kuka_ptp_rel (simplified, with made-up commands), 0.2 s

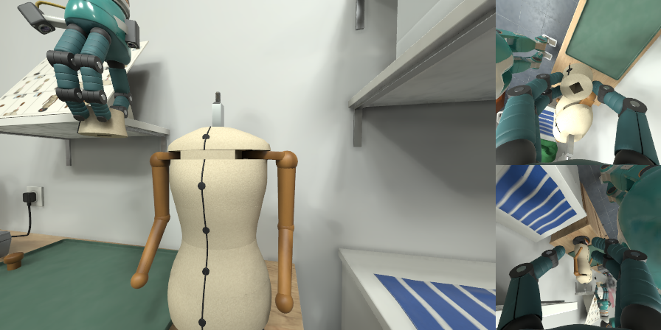R joints 145 136 -95 129 -46 100 66, 210 -349 1195, 24 45 -86, -87 50 2, 39, tips 0 -29 145, 12 27 147, -12 27 147. L joints 131 79 -100 105 -57 93 72, 394 253 1178, -1 -1 -100, 91 40 -1, 39, tips 0 27 145, 12 -29 146, -12 -29 146. Torso joints 487. Base. Head 10 2. Camera 197 16 1114, 98 18 -3, 18 -98 0

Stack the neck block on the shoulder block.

R: PTP_REL {A1 0.03, A2 0.05, A3 0.07, A4 0.06, A5 0.05, A6 0.04, A7 0.06}
R: GRIP(39.4)
L: PTP_REL {A1 2.66, A2 -5.77, A3 0.96, A4 -6.46, A5 3.01, A6 2.24, A7 10.03}
L: GRIP(24.2)
